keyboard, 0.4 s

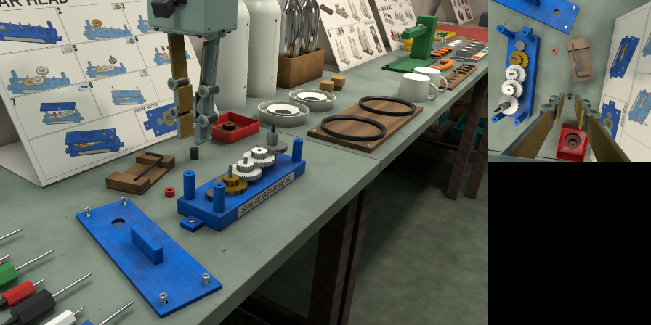R -75 271 717, 1 100 0, -81 0 58, 28. Base. Camera 331, 2 42 91, 100 -4 0

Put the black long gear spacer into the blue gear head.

> f21 w1
